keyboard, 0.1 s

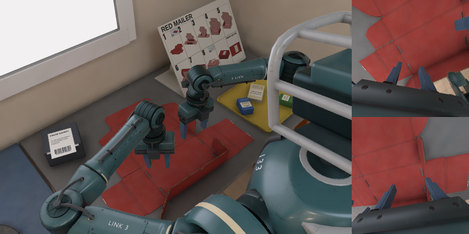R 53 746 713, -5 100 -3, 79 6 61, 76. L -59 744 573, 5 100 2, 100 -5 -3, 44. Base. Camera 836, -1 69 72, 100 1 0

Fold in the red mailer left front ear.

R> d5 f14 s12 L> d7 r1 s21 q2 l1 x40
